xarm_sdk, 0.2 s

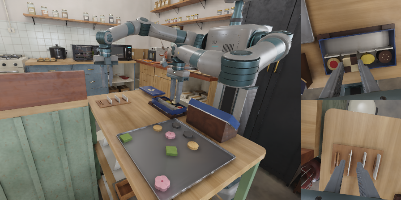R 755 -267 112, 0 0 -100, -100 -4 0, 30. L 444 -3 66, 0 0 -100, 4 -100 0, 37. Base. Camera 950 603 345, -47 -81 -35, -87 48 5
right.set_servo_cartesian([754.6, -267.1, 112.2, 180.0, -0.1, -87.7])
right.set_gripper_position(198)
left.set_servo_cartesian([444.0, -2.6, 66.4, -179.9, 0.1, 2.5])
left.set_gripper_position(242)
base.move(0.0, 0.0, 0.0)

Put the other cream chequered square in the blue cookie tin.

right.set_servo_cartesian([754.6, -267.3, 112.1, 180.0, -0.2, -87.7])
left.set_servo_cartesian([444.9, -2.2, 60.6, -179.9, 0.1, 2.5])
left.set_gripper_position(227)
base.move(0.0, 0.1, 0.0)
